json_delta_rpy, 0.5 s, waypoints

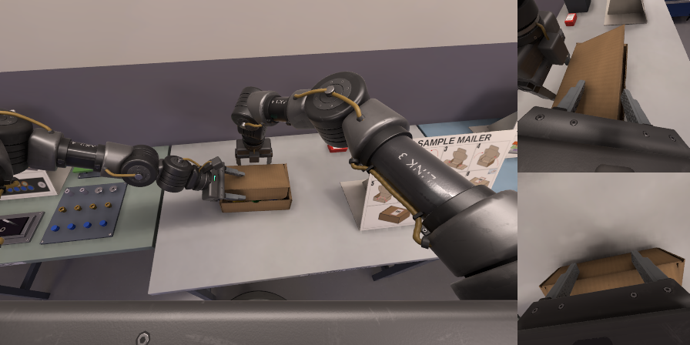R 607 17 63, 9 1 -100, 5 -100 -1, 95. L 483 57 111, 21 -76 -61, -96 -5 -27, 66. Base. Head 0 54. Camera 122 0 688, 58 0 -81, 0 -100 0

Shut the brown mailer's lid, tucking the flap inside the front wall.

{"right": {"position": {"x": -1.0, "y": 0.5, "z": -0.9}, "rotation": {"roll": -0.2, "pitch": 0.2, "yaw": 0.4}}, "left": {"position": {"x": -4.2, "y": 0.1, "z": -11.2}, "rotation": {"roll": 0.6, "pitch": -6.1, "yaw": 0.3}, "grip": 0.59}, "base": {"forward": 0.1, "left": 0.0, "turn_left": 0.0}}
